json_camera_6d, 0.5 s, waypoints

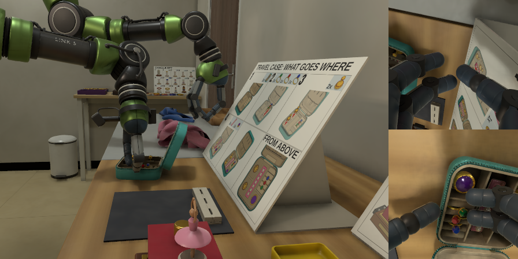R -130 86 657, -3 96 26, -31 -26 92, 24, tips 0 -21 130, 12 20 130, -12 20 131. L 26 -40 805, -21 98 -4, 95 21 24, 5, tips 0 12 145, 12 -18 147, -12 -2 143. Base. Camera 1040, 3 -98 -20
{"right": {"position": [-0.130, 0.086, 0.657], "rotation": [-0.950, 0.054, -0.307, -0.310, -0.257, 0.915], "gripper": 0.024, "thumb": [0.000, -0.021, 0.130], "index": [0.012, 0.020, 0.130], "middle": [-0.012, 0.020, 0.131]}, "left": {"position": [0.026, -0.040, 0.805], "rotation": [-0.241, -0.009, 0.971, 0.948, 0.212, 0.237], "gripper": 0.005, "thumb": [0.000, 0.012, 0.145], "index": [0.012, -0.018, 0.147], "middle": [-0.012, -0.002, 0.143]}, "base": [0.000, 0.000, 0.000]}

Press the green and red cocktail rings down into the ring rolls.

{"right": {"position": [-0.130, 0.086, 0.656], "rotation": [-0.945, 0.067, -0.321, -0.326, -0.277, 0.904], "gripper": 0.014, "thumb": [0.000, -0.016, 0.130], "index": [0.012, 0.015, 0.130], "middle": [-0.012, 0.015, 0.131]}, "left": {"position": [0.026, -0.040, 0.804], "rotation": [-0.241, -0.009, 0.971, 0.948, 0.212, 0.237], "gripper": 0.005, "thumb": [0.000, 0.012, 0.145], "index": [0.012, -0.018, 0.147], "middle": [-0.012, -0.002, 0.143]}, "base": [0.000, 0.000, 0.000]}
